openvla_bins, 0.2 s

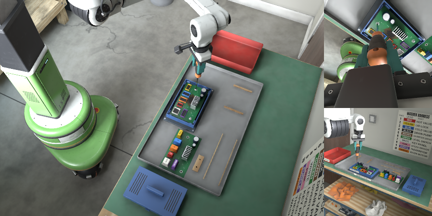R 149 -169 1245, 4 49 87, 40 79 -47, 31. Base. Camera 1187, -1 -51 -86

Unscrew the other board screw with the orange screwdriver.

129 129 127 127 87 61 0 128 128 128
